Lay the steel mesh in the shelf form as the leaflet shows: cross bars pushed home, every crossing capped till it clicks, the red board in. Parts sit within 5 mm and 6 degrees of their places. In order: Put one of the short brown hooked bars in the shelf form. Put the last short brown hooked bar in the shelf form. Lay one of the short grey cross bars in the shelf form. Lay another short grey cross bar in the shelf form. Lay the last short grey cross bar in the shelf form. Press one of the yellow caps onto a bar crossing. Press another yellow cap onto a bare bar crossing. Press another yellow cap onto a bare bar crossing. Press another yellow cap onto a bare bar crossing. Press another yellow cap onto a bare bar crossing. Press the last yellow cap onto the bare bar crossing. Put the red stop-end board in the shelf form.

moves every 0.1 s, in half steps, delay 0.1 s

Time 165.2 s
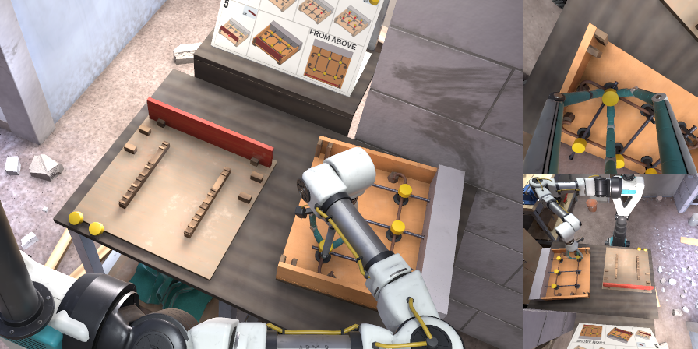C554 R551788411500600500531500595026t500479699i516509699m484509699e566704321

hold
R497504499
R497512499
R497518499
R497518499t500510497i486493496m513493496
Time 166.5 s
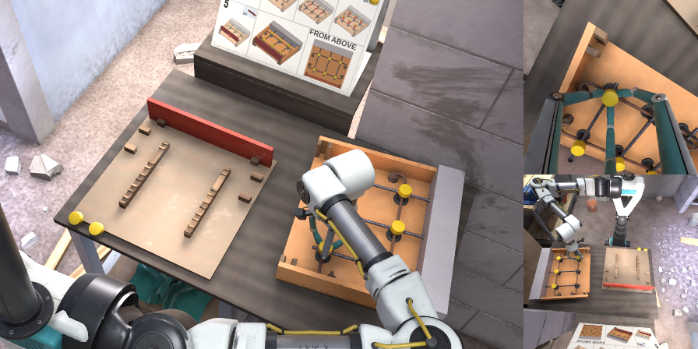C554 R551790411500600500531500595026t500479699i516509699m484509699e566705321

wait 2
R497494499t500508498i490494497m510495497
Rt500503499i497498499m503498499
Rt500499500i500501500m499500500
R497490499t500499500i501501500m499501500
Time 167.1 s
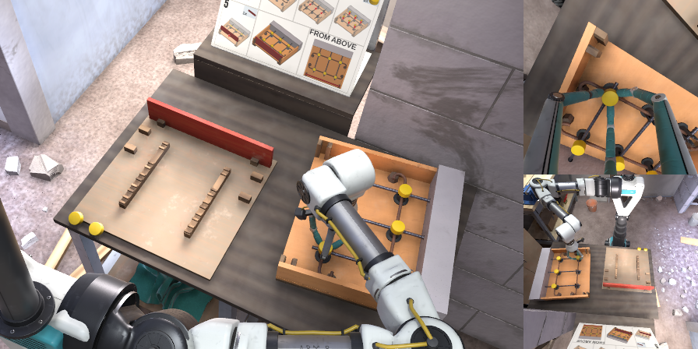C554 R551789411500600500531500595027t500478699i517510700m483509700e566705321

R495474499t500499500i501501500m499501500
R488454503500498500500t500498500i502501500m498501500e498484497
R466434509500494500500t500494500i506503500m494504500
R438424517500488500500t500494500i507504500m493504500
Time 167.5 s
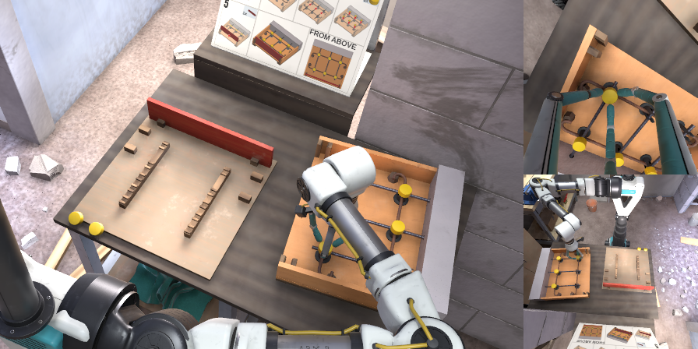C554 R550785412500600501530499595033t500475699i519511700m481510700e566702322

R403438529500482500500t500497501
R376460538500476500500e493456572
R358484544498472501500e488452592
R350494546498470501500e482452605
